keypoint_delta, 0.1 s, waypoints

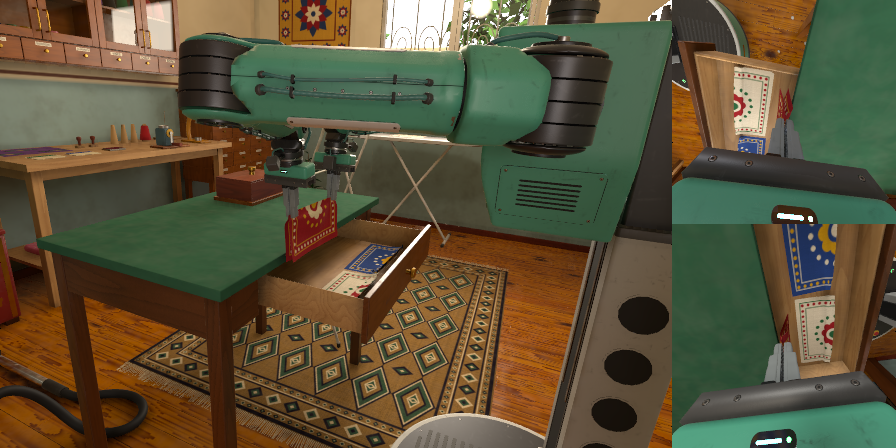R -1 261 1121, -4 99 -11, 91 0 -41, 2. L -95 258 920, 5 99 11, -91 0 42, 2. Base. Camera 1148, 1 29 96, 100 -4 0

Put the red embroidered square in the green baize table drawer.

R498526500503500498495500502 L498526500505500499497500503 B500500500
